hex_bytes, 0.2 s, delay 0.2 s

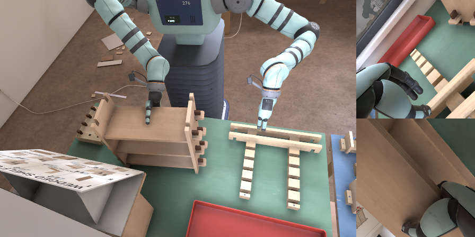R -199 639 446, -16 0 -99, 0 100 0, 12, tips 12 26 104, 17 51 105, 0 51 105. L 198 777 500, 0 100 1, 27 -1 96, 20, tips 13 -23 105, 18 -56 105, 4 -55 105. Base. Camera 1692, -12 81 58, 99 15 0

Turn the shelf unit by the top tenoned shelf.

800800800800800800AC47FF80E80080080080080F7FA800800800800800800800C29800800800800800800800800800800800800
